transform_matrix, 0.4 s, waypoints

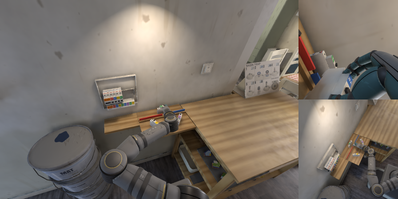R 541 -156 950, 41 -46 -79, 90 6 43, 40, tips 13 12 104, 17 65 105, 3 65 105. Base. Head -17 38. Camera 22 134 1526, 75 -23 -62, -29 -96 0
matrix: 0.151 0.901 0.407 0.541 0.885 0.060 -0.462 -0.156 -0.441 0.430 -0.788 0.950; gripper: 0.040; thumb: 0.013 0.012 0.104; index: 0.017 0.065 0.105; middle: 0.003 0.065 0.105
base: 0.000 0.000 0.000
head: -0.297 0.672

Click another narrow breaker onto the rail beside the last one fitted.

matrix: 0.221 0.640 0.736 0.537 0.892 0.172 -0.417 -0.096 -0.393 0.749 -0.533 0.984; gripper: 0.026; thumb: 0.013 0.026 0.102; index: 0.017 0.056 0.104; middle: 0.003 0.060 0.104
head: -0.294 0.671
